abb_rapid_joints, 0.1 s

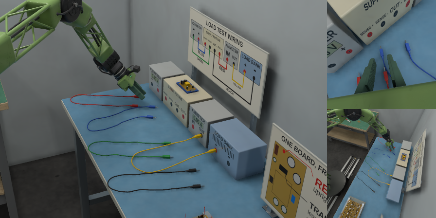R joints -9 77 65 115 -45 124, 1122 15 57, 30 -61 -74, -90 -44 0, 30. Torso joints 883. Base. Camera -373 -924 1015, 75 42 -50, 50 -87 2
MoveAbsJ [-9.2,77.4,64.6,115.0,-45.5,124.1], vmax, fine, tool0;
g_MoveTo 30.0;
Set_torso [883.4];
Set_base [0.0,0.0,0.0];

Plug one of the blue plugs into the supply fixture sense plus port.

MoveAbsJ [-8.5,79.1,62.1,116.0,-46.2,123.3], vmax, fine, tool0;
g_MoveTo 22.0;
